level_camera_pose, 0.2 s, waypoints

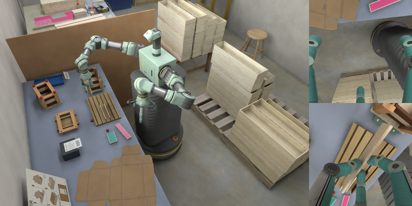R -539 1265 1432, 3 100 1, 91 -3 42, 16, tips 0 -7 146, 17 11 148, -17 11 147. L -71 1125 1019, 0 100 0, -76 0 65, 142, tips 0 82 147, 71 -41 147, -71 -41 147. Base. Camera 1444, 0 72 70, 100 0 0
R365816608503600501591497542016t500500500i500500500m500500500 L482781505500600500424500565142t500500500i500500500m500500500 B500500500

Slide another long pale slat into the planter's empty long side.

R358813623504600502591496542000t500507497i499492499m502494500
